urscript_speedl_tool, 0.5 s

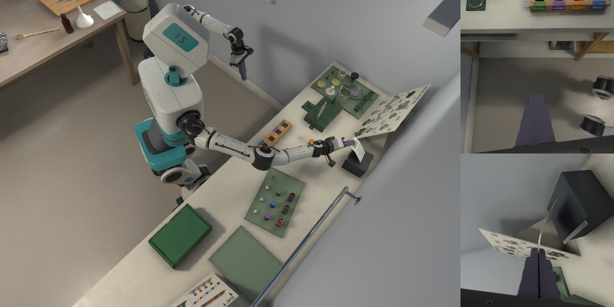R 699 1324 828, 87 32 37, -40 90 17, 0. L 164 1322 1227, 26 95 -18, -55 0 -83, 0. Base. Camera 1487, 6 87 49, 100 -7 0

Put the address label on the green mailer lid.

speedl(in_tool([-0.003, -0.010, -0.003, 0.00, 0.00, 0.00]), a=5) # right
rq_move(255) # right
speedl(in_tool([0.000, 0.000, 0.000, 0.00, 0.00, 0.00]), a=5) # left
rq_move(255) # left
set_base([0.000, 0.000, 0.000])
